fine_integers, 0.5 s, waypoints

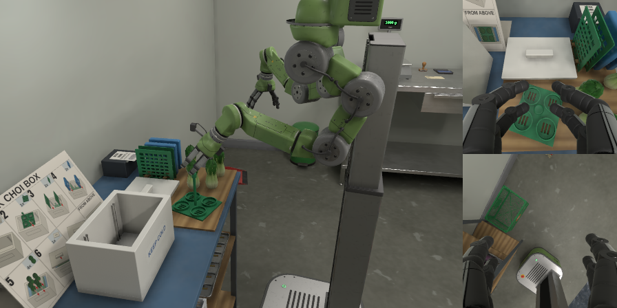R 361 -486 187, 10 -11 -99, -77 -64 -1, 126, tips 18 -74 147, 18 74 147, -18 74 147, -18 -74 147. L 458 184 178, 64 6 -76, 9 -100 0, 31, tips 18 24 147, 18 -23 147, -18 -23 147, -18 23 147. Base. Camera -26 1199 759, 28 -86 -44, -95 -31 -1
36080,-48603,18673,27882,-13123,2167,12610,1842,-7385,14667,1842,7367,14672,-1842,7367,14672,-1843,-7366,14673,45814,18353,17816,-29197,-1304,-10716,3136,1845,2395,14670,1842,-2341,14652,-1842,-2341,14651,-1842,2339,14651,0,0,0

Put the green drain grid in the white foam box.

36091,-48598,18660,27881,-13123,2165,12610,1842,-7381,14668,1842,7362,14674,-1842,7362,14674,-1842,-7362,14674,45780,18368,15335,-29164,-1416,-10677,3152,1845,2398,14696,1842,-2369,14659,-1842,-2371,14659,-1842,2370,14659,15,11,0
